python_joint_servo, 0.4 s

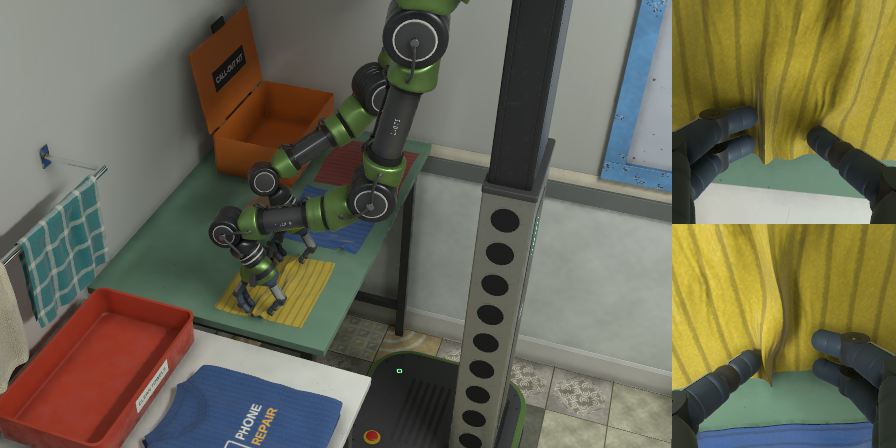R joints -40 28 35 23 -95 34, 395 98 16, 1 -1 -100, 100 3 1, 36, tips 0 -25 143, 12 28 145, -12 28 145. L joints 12 5 70 -7 -112 -11, 393 300 15, 2 -1 -100, -100 -3 -2, 36, tips 0 25 143, 12 -27 145, -12 -28 145. Torso joints 799. Base. Camera -278 1647 1401, 27 -75 -60, -94 -34 1
right.servo_j([-0.700, 0.497, 0.602, 0.400, -1.665, 0.592])
right.gripper.move(0.036)
right.move_thumb(0.000, -0.025, 0.143)
right.move_index(0.012, 0.028, 0.145)
right.move_middle(-0.012, 0.028, 0.145)
left.servo_j([0.213, 0.079, 1.216, -0.120, -1.961, -0.198])
left.gripper.move(0.036)
left.move_thumb(0.000, 0.025, 0.143)
left.move_index(0.012, -0.027, 0.145)
left.move_middle(-0.012, -0.028, 0.145)
torso.move(0.799)
base.move(0.000, 0.000, 0.000)

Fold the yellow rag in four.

right.servo_j([-0.702, 0.492, 0.602, 0.398, -1.657, 0.592])
right.gripper.move(0.015)
right.move_thumb(0.000, -0.016, 0.143)
right.move_index(0.012, 0.016, 0.144)
right.move_middle(-0.012, 0.015, 0.144)
left.servo_j([0.215, 0.076, 1.216, -0.119, -1.957, -0.199])
left.gripper.move(0.014)
left.move_thumb(0.000, 0.016, 0.143)
left.move_index(0.012, -0.015, 0.144)
left.move_middle(-0.012, -0.016, 0.144)
